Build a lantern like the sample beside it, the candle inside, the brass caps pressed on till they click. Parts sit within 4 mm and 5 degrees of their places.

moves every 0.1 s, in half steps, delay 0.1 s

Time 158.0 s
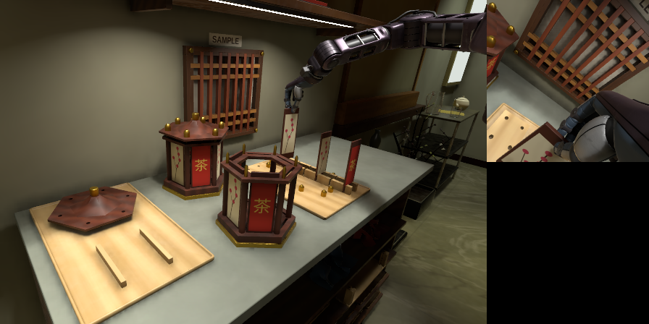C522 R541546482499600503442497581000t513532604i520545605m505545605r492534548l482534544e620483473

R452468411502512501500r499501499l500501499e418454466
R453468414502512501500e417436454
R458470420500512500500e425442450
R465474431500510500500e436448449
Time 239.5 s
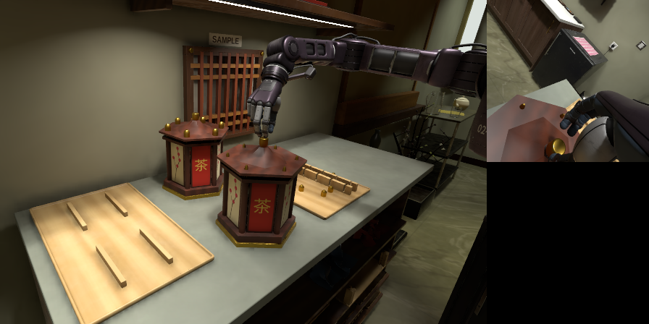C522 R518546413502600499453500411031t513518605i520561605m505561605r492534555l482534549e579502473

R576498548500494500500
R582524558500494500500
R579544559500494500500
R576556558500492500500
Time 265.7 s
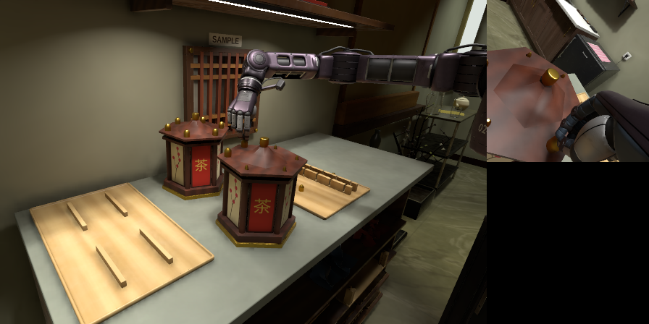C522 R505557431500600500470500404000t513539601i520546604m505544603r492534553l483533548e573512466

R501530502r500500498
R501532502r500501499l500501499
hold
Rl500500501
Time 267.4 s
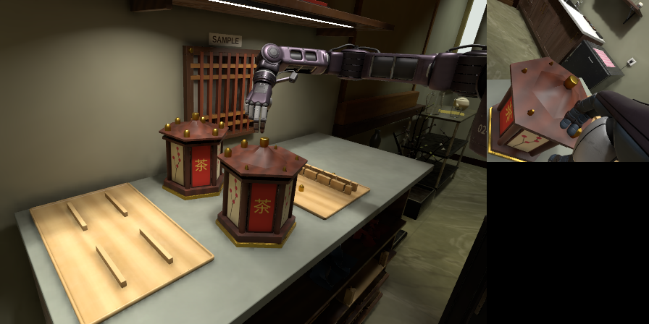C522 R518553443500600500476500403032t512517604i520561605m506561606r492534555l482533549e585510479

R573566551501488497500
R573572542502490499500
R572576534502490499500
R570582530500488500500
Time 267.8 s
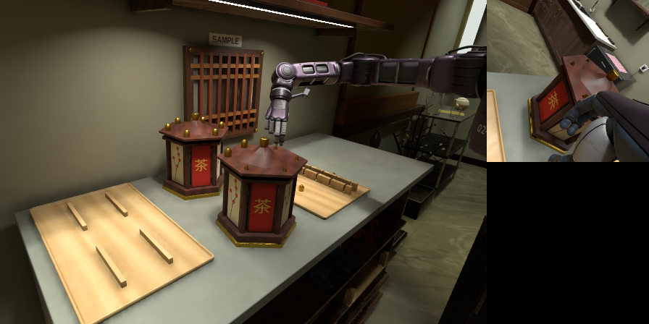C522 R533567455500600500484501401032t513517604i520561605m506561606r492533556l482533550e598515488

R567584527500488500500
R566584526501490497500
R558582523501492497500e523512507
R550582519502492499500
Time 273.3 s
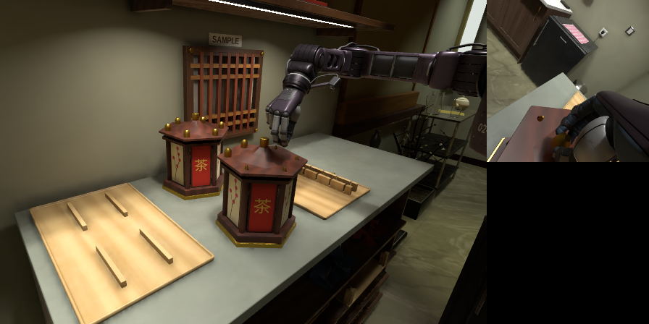C522 R525550405501600500438501422010t512526604i520549605m505548605r491535547l482535543e580508474

R424514452501518502500e454502435
R440520468499514503500e467502449
R458522479499510503500e480510465
R479524492e490512483
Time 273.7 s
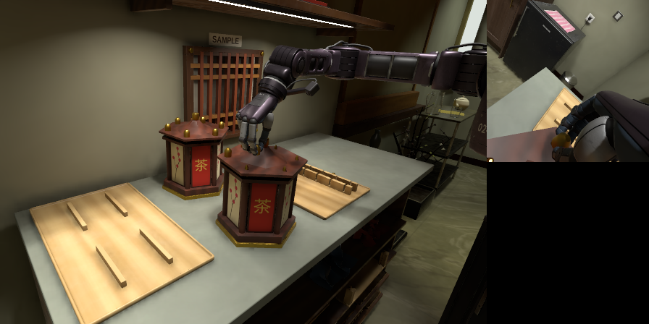C522 R509553394501600500429501430010t512526604i520549605m505548605r491535547l482535543e570508460

R495522498500502500500e498510495
Re500506500
hold
hold
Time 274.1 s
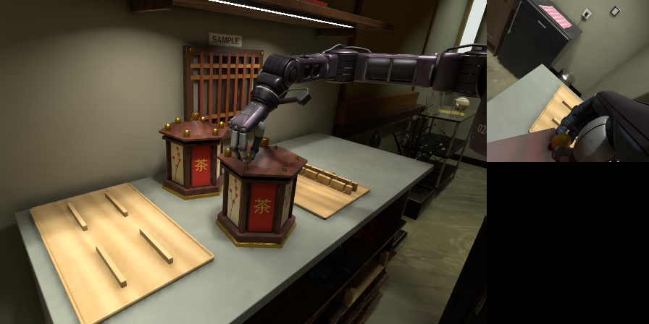C522 R506557394501600500427501432010t512526604i520549605m505548605r491535547l482535543e568510458

hold
hold
hold
R504500498
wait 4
R499500498
R499502498
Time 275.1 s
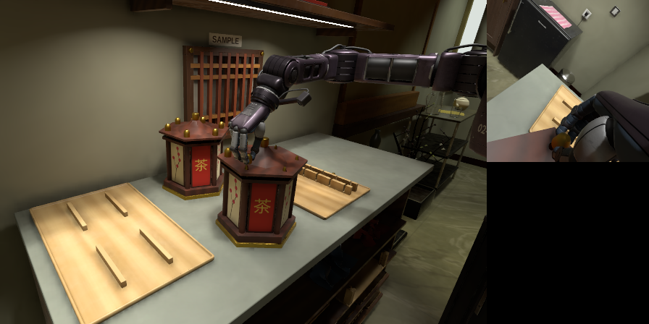C522 R506557394501600500427501432010t512526604i520549605m505548605r491535547l482535543e568510458

R501502497
R503504497
R504508498
R502510499
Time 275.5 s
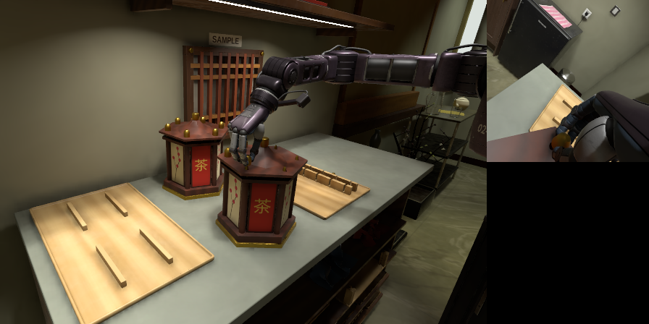C522 R506559394501600500427501432010t512526604i520549605m505548605r491535547l482535543e568511458

R502510499t502512497i498492497m500497499r500501500
R501506497
hold
hold
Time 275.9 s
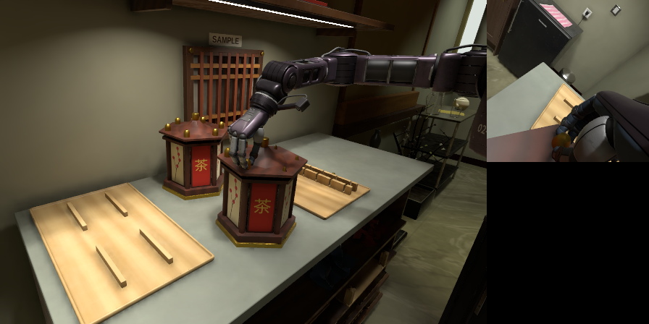C522 R506560394501600500427501432010t512527604i520550605m505549605r491536547l482535543e568512458

R504500498t502510497
Rt501505499i499496499m500498500
Rt500499500i500501500m500501500
Rt500497500i500503500m500503500
Rt500496500i500504500m500505500
Rt500495500i500506500m500507500r500499502l500500501
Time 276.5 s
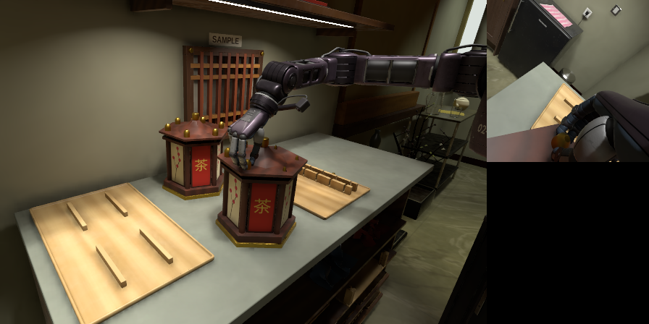C522 R506561394501600500427501432014t512525605i520552606m505550605r491536547l482535543e568512458

Rt500498500r500499503l500500503
Ri500502500l500499503
Rr500499505l501498505
R501492497l500499503
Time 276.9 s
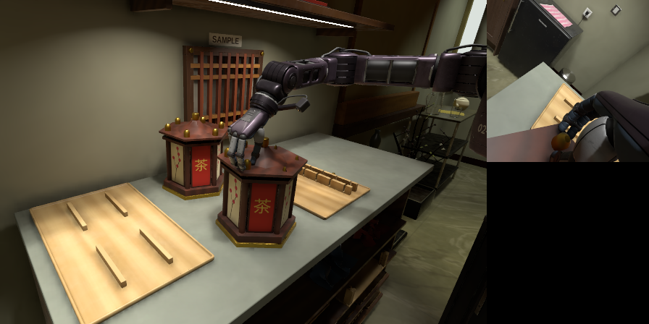C522 R506561394501600500427501432023t512521604i520557606m505557605r491535550l481535545e568512458

R501484497r500499504
R504480498r500500502l500500501
R506478499
R507484501r500500501
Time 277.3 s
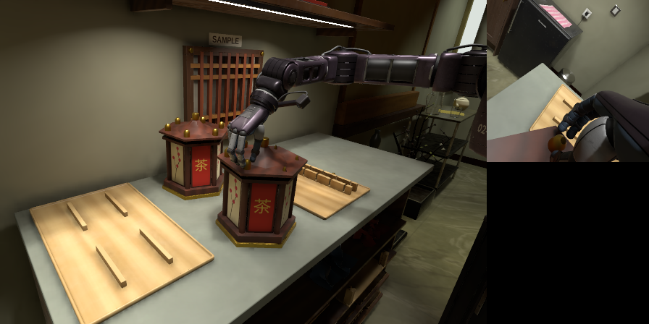C522 R506558394501600500427501432023t512522604i520556606m505557605r492534555l481534548e568511458

R504492500l501500501
hold
Rt500502500i500496500m500498500
Rt500505500i500494500m500495500
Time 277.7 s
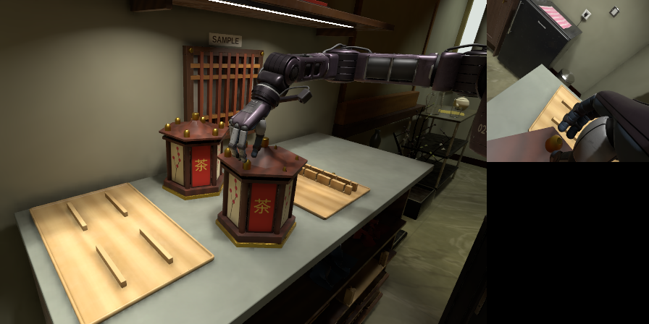C522 R506556394501600500427500432023t512522604i520556606m505557605r492534555l482533550e569510459

Ri500493500
Rt500505500i500494500m500495500
Rt500504500m500495500
Rt500504500
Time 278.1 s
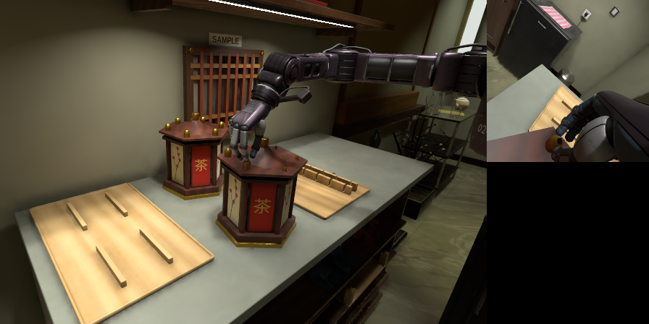C522 R506556394501600500427501432012t512526604i520549606m505552605r492534556l482533550e569510459

Rt501507498i499496498m500497498
Rt500501500i500500499m500499500
Rt500501500i500501500
R503504497
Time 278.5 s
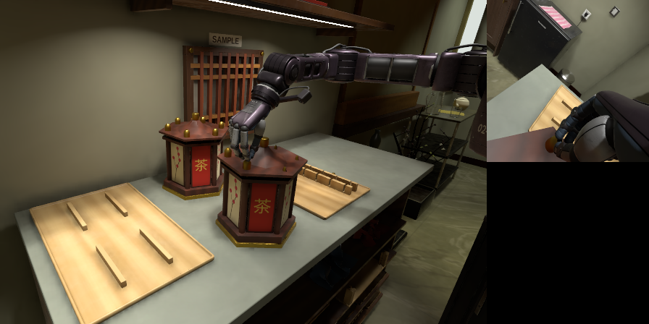C522 R506556394501600500427501432002t513532604i520545604m505548604r492534556l482533550e569510459

R503510497
R501516497
R502518499
R504522498
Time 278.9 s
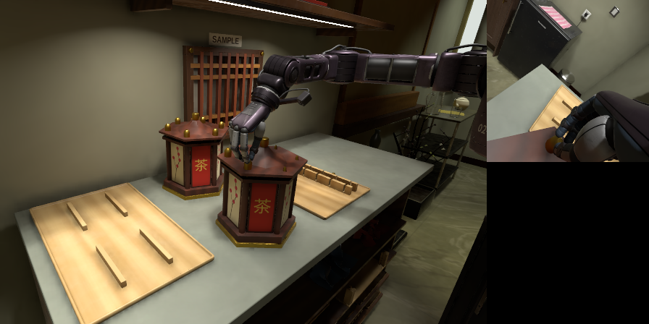C522 R506557394500600500427500432005t513531604i520548605m505548605r492534556l482533550e569511458

R502528499
R500526500m501499500
Rt501502500
Rt501504499i499497499m500498499
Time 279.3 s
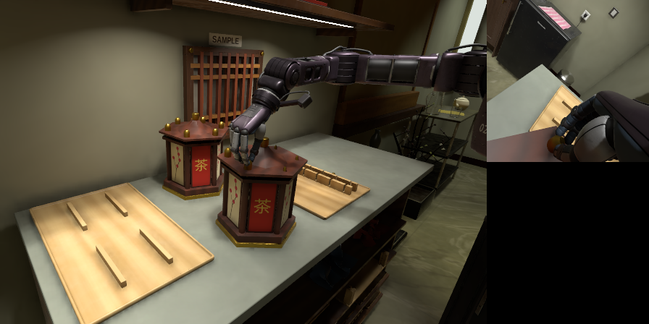C522 R506558394499600499427499432007t512529604i520549606m505549605r492534556l482533550e569512458

Rt502509497i499495498m500496498r500500498l500500499
Rl500500498
R501526502t502509498r500500498
R501528502505500496500i499496499r500501498
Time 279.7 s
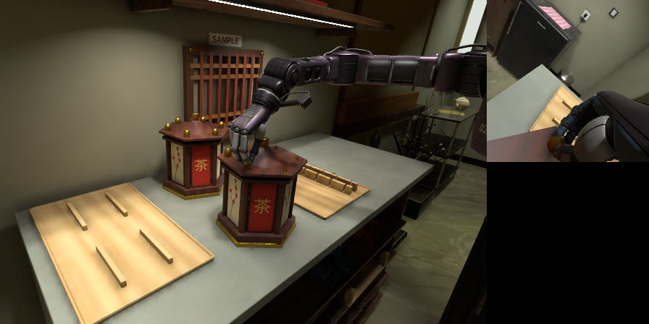C522 R506558394499600499427499432007t511529604i520548605m505549605r492534554l482533549e569512458

R500530500
R500532500
hold
R501532502
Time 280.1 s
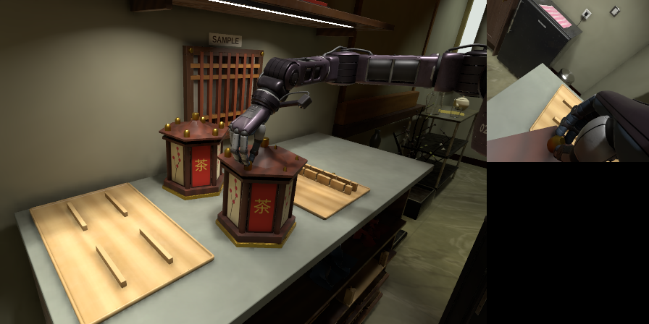C522 R506559394500600500427500432007t511529604i521548605m506549605r492534552l482533548e568512458

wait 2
R501518502t501506498i499497499m500497499
R501504502t500501500i500499500m500499500
R498486501t500498500i500502500m500501500
R497470503502502499500t500499500i500501500
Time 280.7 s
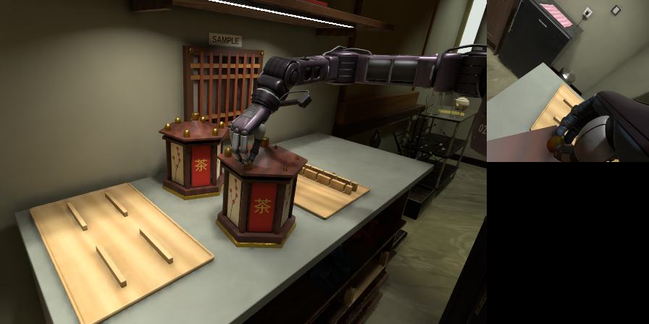C522 R506558394501600501427502432008t511528604i521549605m506549605r492534552l482533548e568511458

R492462517500506500500t500497500i500503500m500503500
R486466532500510500500t501489500i500511500m500511500r500500501l500500501
R477472558500514500500t501490500m500511500r500500502
R476478580500520500500
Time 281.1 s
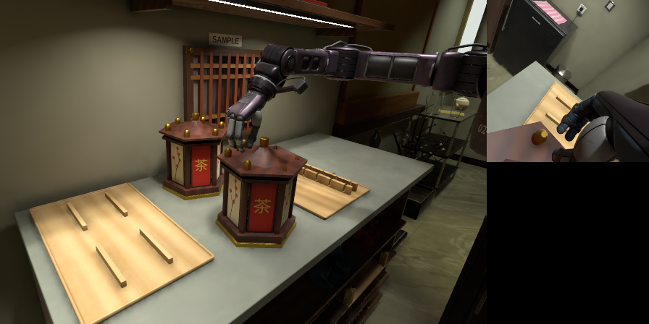C522 R503551400502600501423502436021t511522605i521555605m506556605r492534553l482533548e569509459

R485486594500524500500t501497500i499503500l500500501
R496494600501524502500r500500501
R506502602501524502500
R512510602500524500500e543494553
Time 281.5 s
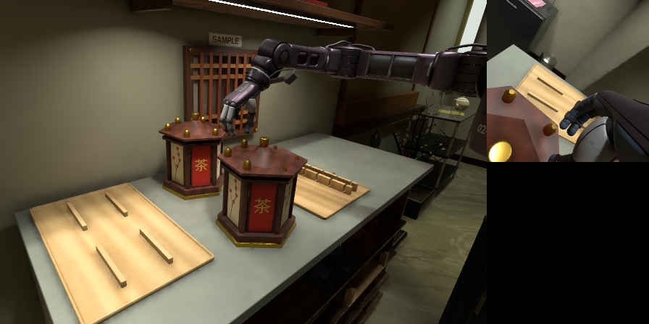C522 R501549420501600500414501450031t512517604i520560605m506561605r492534555l482533549e574508468

R516518600500524500500e544496551
R519526597500524500500e547504547
R526536594502524499500
R529542590502524499500
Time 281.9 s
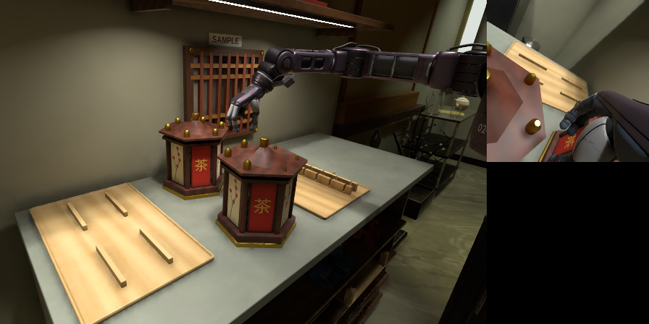C522 R504554442501600500406501466031t512517605i520560605m506561605r492534555l482533549e584508478

R532546587500524500500
R533550584500524500500
R533552584500522500500
R532552582502522499500
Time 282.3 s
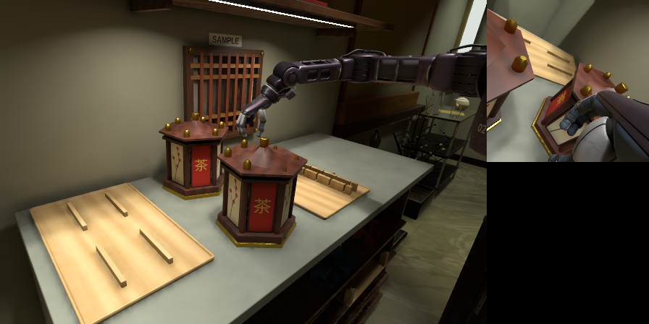C522 R511564461502600500401502483031t512517605i520560605m506561605r492534555l482533549e595512486

R532552582502522499500
R533552584500522500500
R532550582500522500500
R534550581500524500500
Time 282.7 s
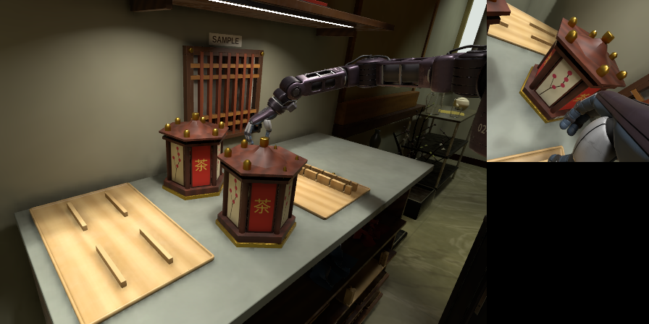C522 R517576479502600499400502499031t512517605i520560605m506561605r492534555l482533549e603515491

R534552583503524501500
R533554584503522501500e516506506
R532554582500522500500
R530552578500522500500
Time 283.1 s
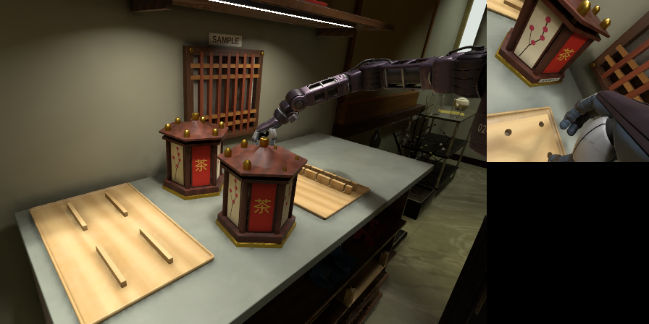C522 R524587497502600499401502516031t512517605i520560605m506561605r492534555l482533549e608517493

R528550569500520500500
R522544556500516500500
R515536533503510501500
R506528513
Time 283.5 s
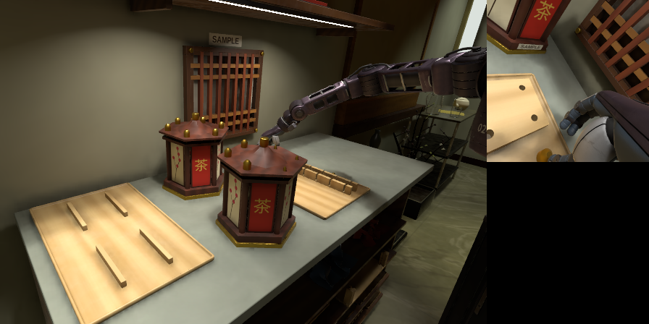C522 R530598511502600498404502529031t512517605i520560605m506561605r492534555l482533549e609520492

R503514501
R501504497
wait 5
R500498496
hold
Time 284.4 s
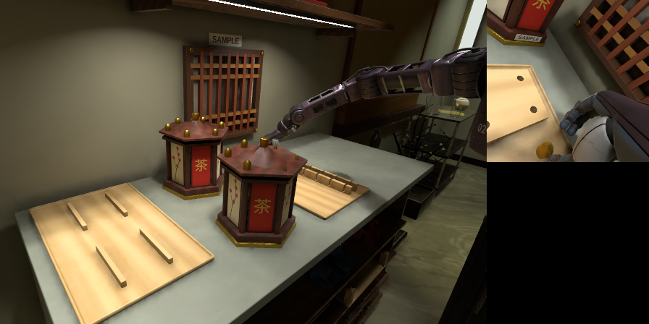C522 R530601512501600499405501530031t512517605i520560605m506561605r492534555l482533549e607522491

R502498495
hold
hold
R504512494t500503500m500499500
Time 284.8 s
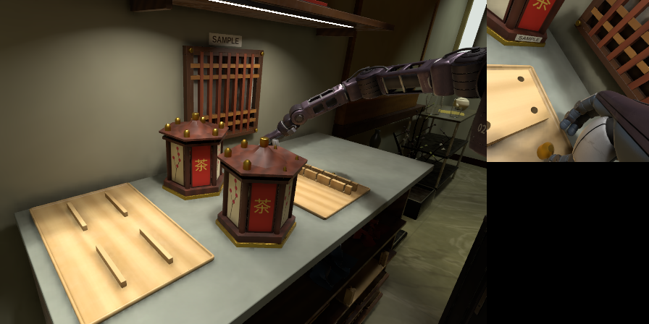C522 R530601512501600499405501530031t512517605i520561605m506561605r492534555l482533549e608522491

R507526490501500502500t501508499i500497500m500497499r500500499l501500499
R506534493t500505500i500496500m500495500r500499501l501499501
R505532496t500504500i500496500
R502520495t500503500i500496500m500496500r500500501
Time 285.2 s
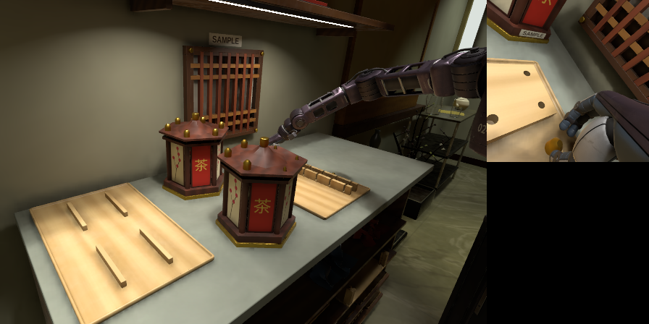C522 R531605512501600500405501530023t513523604i520558605m506558605r492534555l482533549e607525491

Rt500503500i500496500m500495500
Rt500503500i500496500m500495500
Rt500504500i500496500m500496500
Rt500504500i500496500m500495500
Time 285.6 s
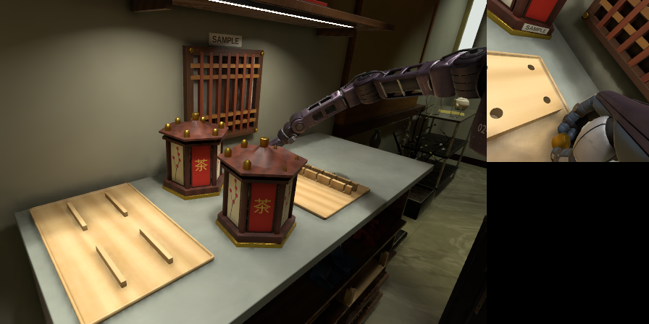C522 R531608511501600500405501530016t513525604i520554605m506553605r492534556l483532550e606526490

Rt500499500i500497500m499500500
Rt500504498i500499499m499498499r500500499
Rt501510497i499497499m500497498r500500498l500500498
R501496497t501514496i499496499m500495498r500500497
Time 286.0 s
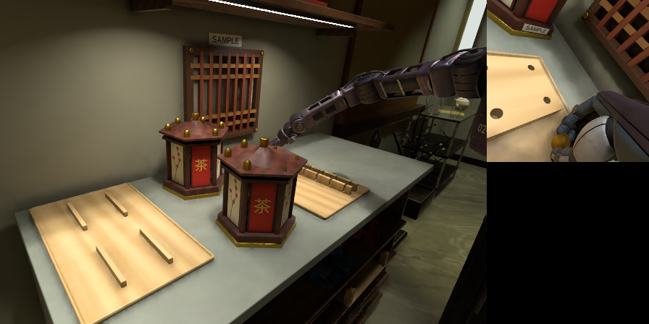C522 R531608511501600500405501530014t513525605i520551605m505551605r492534556l483532550e606526490

R501484497t501511497i499495499m500495498l501500498
R501468493i499494498m500494498r500500498l501500498
R501452473r500500498
R501442452t500510497r500500498l500500498
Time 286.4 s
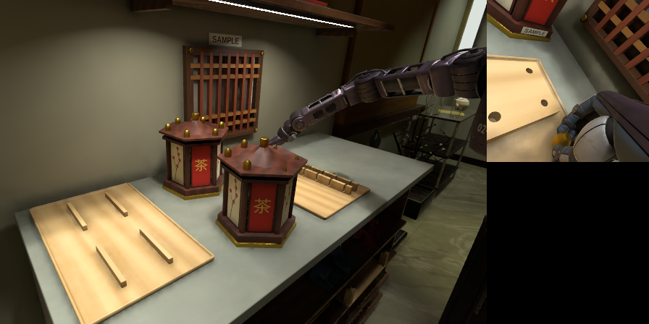C522 R531605511501600500405501530011t513528604i520552606m505551605r492534553l483532548e607524491

R498436431r500500498l500500498
R496432417
R495434410r500500498l500500498
R496434408
